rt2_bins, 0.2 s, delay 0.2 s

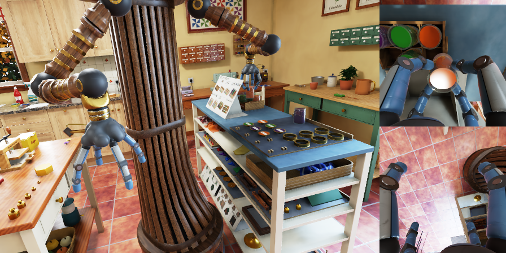R 376 -506 155, 0 0 -100, 0 100 0, 195, tips 0 -110 179, 109 0 179, 0 109 179, -109 0 179. L 53 782 182, 0 -1 -100, 96 28 0, 61, tips 0 41 179, 40 0 178, 0 -40 178, -40 0 178. Base. Camera 1030 -733 505, -71 62 -33, 68 73 -9

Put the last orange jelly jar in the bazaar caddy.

0 128 128 128 128 128 128 0 128 128 128 128 128 128 128 128 128 128 128 128 124 131 121 128 128 128 195 128 128 128 128 128 128 128 128 128 128 128 128 128 128 128
